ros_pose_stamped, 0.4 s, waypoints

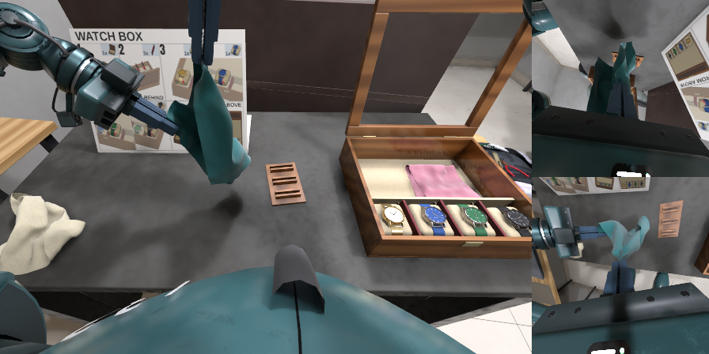R 392 113 330, 1 25 -97, 32 -92 -24, 2. L 421 209 193, 7 -75 -66, 100 8 0, 2. Base. Head 6 49. Camera 107 8 435, 66 7 -75, 10 -100 0
right_pose: {position: {x: 0.3919, y: 0.1134, z: 0.3304}, orientation: {x: -0.979, y: -0.161, z: -0.024, w: 0.126}}
right_gripper: {position: 0.0019}
left_pose: {position: {x: 0.4207, y: 0.2088, z: 0.1931}, orientation: {x: 0.618, y: 0.671, z: -0.276, w: 0.304}}
left_gripper: {position: 0.0017}
base: {forward: 0.0000, left: 0.0000, turn_left: 0.000}
head: {pan: 0.100, tilt: 0.851}

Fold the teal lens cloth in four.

right_pose: {position: {x: 0.3904, y: 0.1058, z: 0.3218}, orientation: {x: -0.945, y: -0.304, z: -0.038, w: 0.117}}
right_gripper: {position: 0.0014}
left_pose: {position: {x: 0.4120, y: 0.2241, z: 0.2072}, orientation: {x: 0.632, y: 0.685, z: -0.242, w: 0.270}}
left_gripper: {position: 0.0000}
head: {pan: 0.101, tilt: 0.851}
